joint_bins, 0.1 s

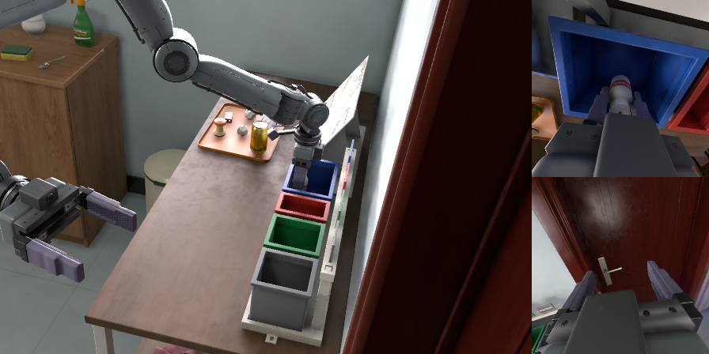R joints -33 19 -12 135 21 -12 6, 438 -246 1286, 100 0 -4, 0 -100 0, 94. L joints 20 9 36 49 14 -71 -36, 435 520 902, -1 0 -100, 23 -97 0, 41. Torso joints 720. Base. Camera 815 -651 1797, -30 75 -59, 90 44 9

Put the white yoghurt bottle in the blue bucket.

128 128 128 128 128 128 128 255 135 133 128 106 124 141 131 95 128 128 128 128
